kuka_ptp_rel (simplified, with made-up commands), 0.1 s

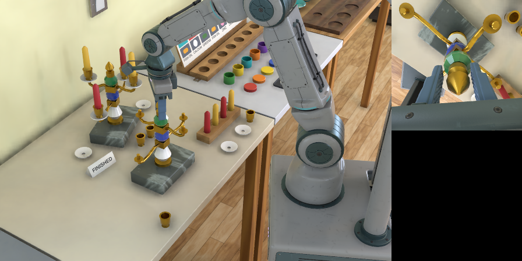R joints 6 18 -17 110 7 52 -46, 488 -152 227, 2 0 -100, 34 -94 1, 36. Torso joints 591. Base. Camera 233 1153 1153, 9 -79 -60, -99 -11 -1

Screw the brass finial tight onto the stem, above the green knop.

PTP_REL {A1 2.14, A2 -0.03, A3 2.32, A4 -0.17, A5 -0.59, A6 0.25, A7 -11.33}
